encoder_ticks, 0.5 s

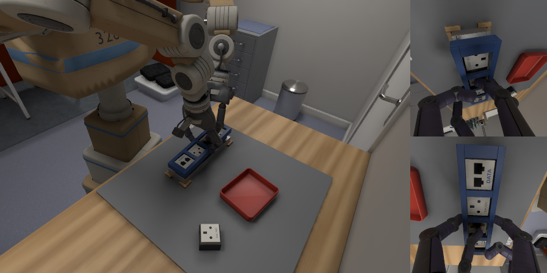R joints 111 19 -124 96 -48 16 5, 426 -140 62, 5 20 -98, -96 26 0, 50, tips 0 -34 145, 0 33 146. L joints 93 -7 -102 68 -49 8 -30, 433 -108 71, 10 -49 -87, 93 -26 25, 0, tips 0 -1 145, 0 -12 108. Torso joints 536. Base. Camera 585 -581 497, -25 71 -66, 93 37 6
3312,2261,635,3143,1497,2225,2100,50,0,-34,145,0,33,146,3109,1973,890,2819,1486,2137,1705,0,0,-1,145,0,-12,108,536,0,0,2048

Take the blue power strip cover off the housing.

3319,2262,638,3142,1492,2235,2100,36,0,9,126,0,-25,112,3095,1963,877,2803,1488,2138,1697,0,0,5,150,0,-12,108,535,0,0,2048
